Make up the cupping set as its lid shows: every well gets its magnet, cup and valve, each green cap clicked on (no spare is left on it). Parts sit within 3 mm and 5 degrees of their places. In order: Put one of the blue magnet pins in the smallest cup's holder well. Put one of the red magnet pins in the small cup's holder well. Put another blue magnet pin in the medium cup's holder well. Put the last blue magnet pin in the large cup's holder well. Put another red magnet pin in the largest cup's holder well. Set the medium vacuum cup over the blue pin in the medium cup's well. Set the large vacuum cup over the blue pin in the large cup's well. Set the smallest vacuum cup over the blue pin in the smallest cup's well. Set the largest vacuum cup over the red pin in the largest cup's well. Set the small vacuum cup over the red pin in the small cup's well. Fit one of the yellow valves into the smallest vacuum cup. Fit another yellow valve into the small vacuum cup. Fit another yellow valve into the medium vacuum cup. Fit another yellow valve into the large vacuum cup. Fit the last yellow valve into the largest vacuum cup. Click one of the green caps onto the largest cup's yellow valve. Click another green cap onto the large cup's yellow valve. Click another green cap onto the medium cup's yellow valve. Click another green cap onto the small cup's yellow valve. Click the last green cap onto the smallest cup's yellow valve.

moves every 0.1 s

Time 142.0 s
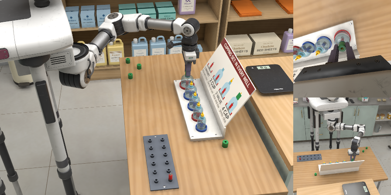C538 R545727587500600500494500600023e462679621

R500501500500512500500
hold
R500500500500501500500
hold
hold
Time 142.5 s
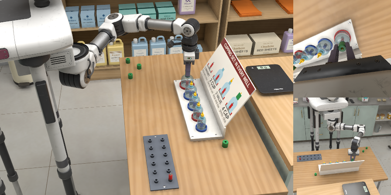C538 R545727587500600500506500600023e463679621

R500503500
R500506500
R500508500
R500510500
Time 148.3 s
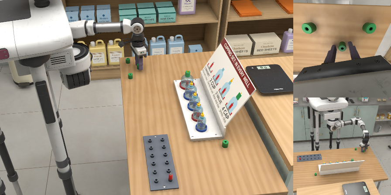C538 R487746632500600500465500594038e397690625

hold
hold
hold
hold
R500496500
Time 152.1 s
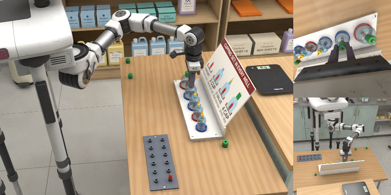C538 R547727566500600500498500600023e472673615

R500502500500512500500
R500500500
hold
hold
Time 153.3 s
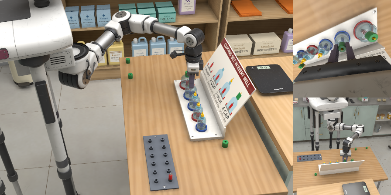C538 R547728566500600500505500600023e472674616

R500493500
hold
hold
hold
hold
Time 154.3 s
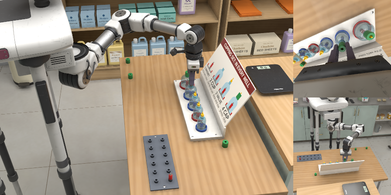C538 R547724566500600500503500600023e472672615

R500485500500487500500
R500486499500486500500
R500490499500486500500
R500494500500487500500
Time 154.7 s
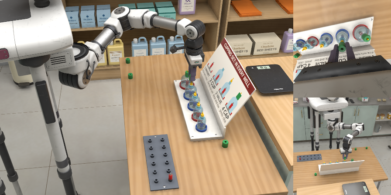C538 R547718566500600500483500598023e472668614

R500497501499492500500
R500498501
R500499500500500500500
hold
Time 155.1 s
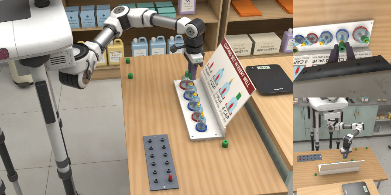C538 R547717566500600500476500597023e471668614

hold
hold
R500509500
R500518499
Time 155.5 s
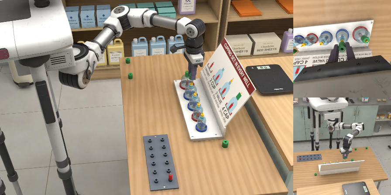C538 R547718566500600500476500597023e471668614

R501521499
R500518500500501500500
R500513500500508500500
R500508500500516500500
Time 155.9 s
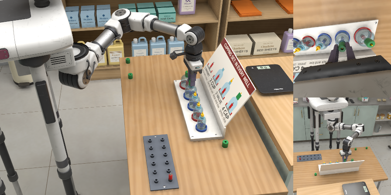C538 R547726566500600500480500598023e472672615

R500504500500520500500
R500502500500519500500e501501500
R500501500500512500500
hold
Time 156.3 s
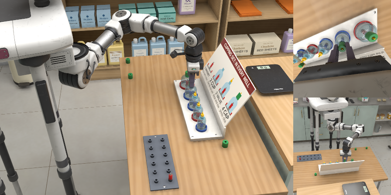C538 R547727566500600500505500600023e472673615

hold
hold
R500501500
R500502500500500500510
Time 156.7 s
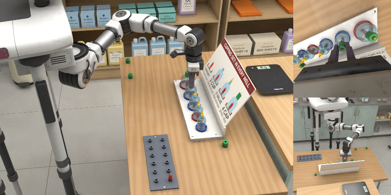C538 R547727566500600500505500600023e472673615

hold
hold
hold
hold
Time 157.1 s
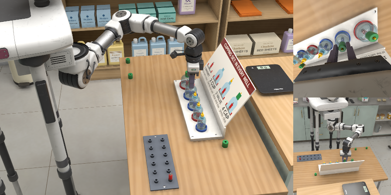C538 R547728566500600500505500600032e472674615

hold
R500498500
R500489500
R500481500
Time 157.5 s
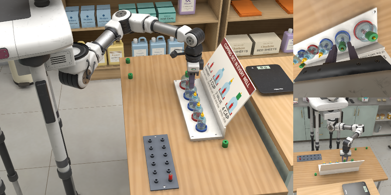C538 R547726566500600500505500600033e472673615

R500485500
hold
R500500500
R500500500500500500477
hold
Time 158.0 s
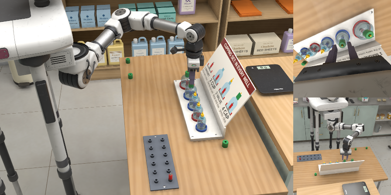C538 R547722566500600500505500600033e472671615

hold
hold
hold
hold
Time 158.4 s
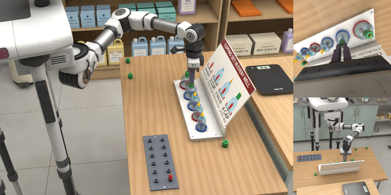C538 R547722566500600500505500600009e472671615

R500501500
R500505500
R500509500
R500512500
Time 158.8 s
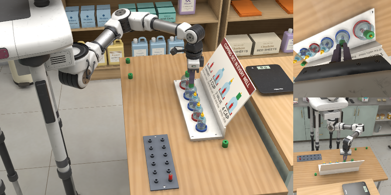C538 R547724566500600500505500600009e472672615

R500515500
R500516500
R500514500
R500506500
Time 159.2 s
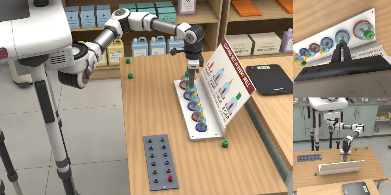C538 R547724566501600500505500600009e472672615

R500498500500500501523
R500496500
hold
R500498500
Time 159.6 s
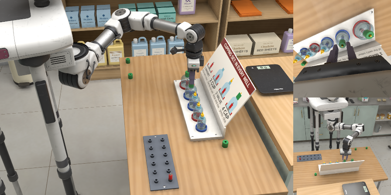C538 R547723566500600500505500600032e472671615

R500499500
hold
R500501500
R500508500
R500515500
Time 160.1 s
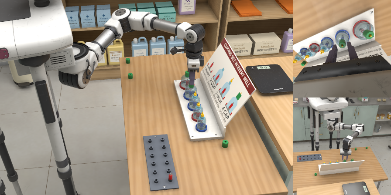C538 R547723566500600500505500600032e472672615

R500514500
R500507500
hold
hold
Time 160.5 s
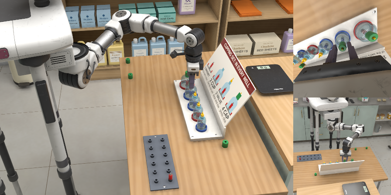C538 R547727566500600500505500600032e472673615

R500500500500500500468
hold
hold
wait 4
R501498500
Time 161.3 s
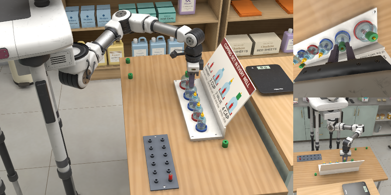C538 R547727566500600500505500600023e472673615

R500496500
R500496500
hold
R500499500
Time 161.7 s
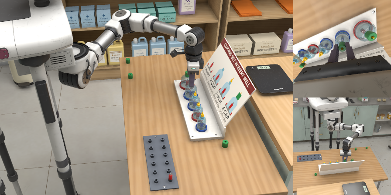C538 R547726566500600500505500600023e472673615

hold
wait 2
R500502500
R500504500500500500510
R500504500
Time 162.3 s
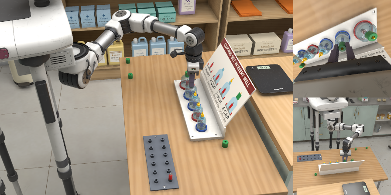C538 R547727566500600500505500600023e472673615

hold
hold
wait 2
R500499500
R500493500
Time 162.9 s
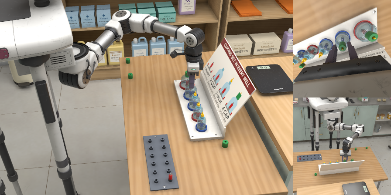C538 R547727566500600500505500600033e472673615

R497486502500500500505
R485482507
R470482513500498500500
R459484520500496500500
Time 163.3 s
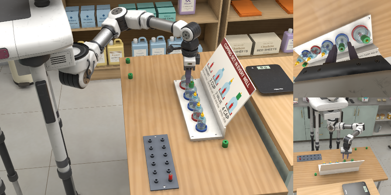C538 R541721568500600500504500600036e466670618

R454488523500495500500
R453492526500493500500
R453495527500491501500
R453496529500490501500
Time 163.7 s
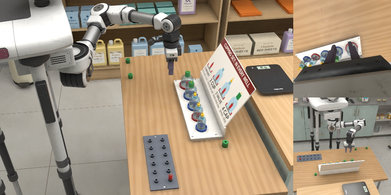C538 R524717577501600500496500600038e445669625

R454497531500490501500
R455499532500489501500
R456500533500488501500e443503500
R458501535500487500500e443504496
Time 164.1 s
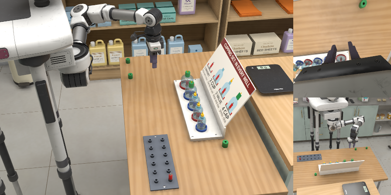C538 R503716592500600500479500598038e421671627

R459502536500487500500e445507493
R461504538500488501500e450509491
R463505540500488501500e454509489
R466506542500488500500
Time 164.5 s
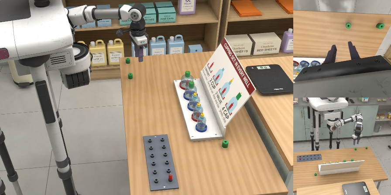C538 R489717605500600500464500593038e399674623

R468508544500489500500
R472511546500490501500
R477513547500491501500
R482517548501492500500
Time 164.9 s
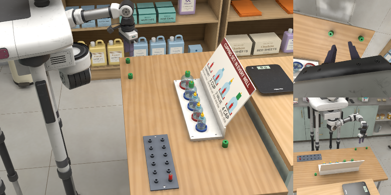C538 R476721624500600499449500586038e387679619

R487522547501494500500
R494527542501496500500
R500530535500497500500
R502527522
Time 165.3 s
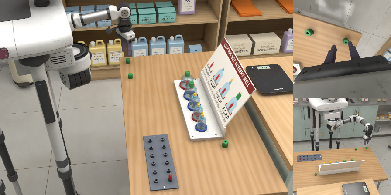C538 R471732644500600499442501582038e386686619

R502521511
R501512503
hold
R501501500
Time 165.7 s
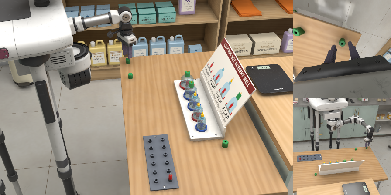C538 R472738646500600499442500581038e386689620

hold
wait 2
R500504500
R500509500
R500515500
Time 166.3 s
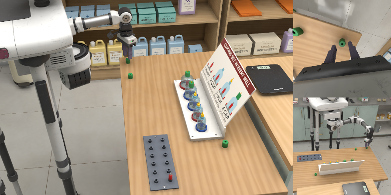C538 R472740647500600500442500581038e386689620

R500517501
R501514501
R501510500
R500505500
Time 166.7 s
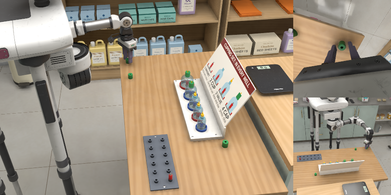C538 R472745647500600500442500582038e386692620

hold
hold
R500500500500500500463
hold
hold
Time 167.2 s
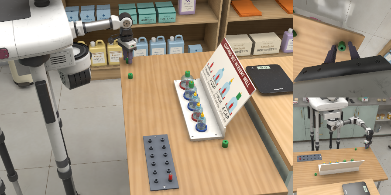C538 R472746647500600500442500582033e386692620

hold
hold
hold
R500498500
R501491499
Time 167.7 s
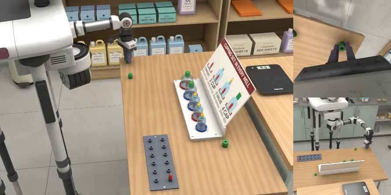C538 R472746647500600500442500582023e386692620

R502482497
R509471489
R516463479500501500500
R524463469500502500500
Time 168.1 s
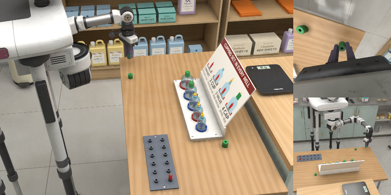C538 R476735642500600500442500582023e389686621

R529469462500503500500
R532475459500504500500
R533479457500505500500
R533482456499506500500
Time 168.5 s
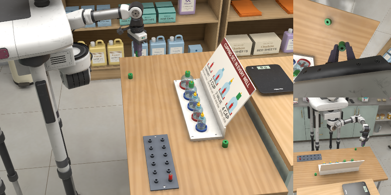C538 R488723626500600501447500585022e399679624

R534484455499506500500
R534486455500506500500
R535488455500507500500
R535489455499507500500
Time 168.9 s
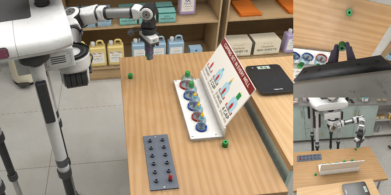C538 R502717607500600500455499589022e416673627

R535490455499507500500
R535492454500507499500
R535493454500507499500
R535494454500506500500
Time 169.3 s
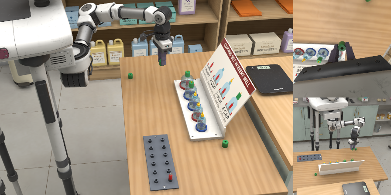C538 R515714591500600500463500593022e437669626

R535495454499506500500
R536496454499506500500
R535497454500505499500
R535499454500504499500
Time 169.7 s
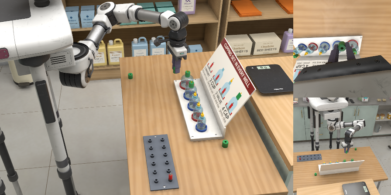C538 R532712569499600500472500596022e459666620

R535501455500504499500e547493475
R534504457
R531507460
R523510470500501500500
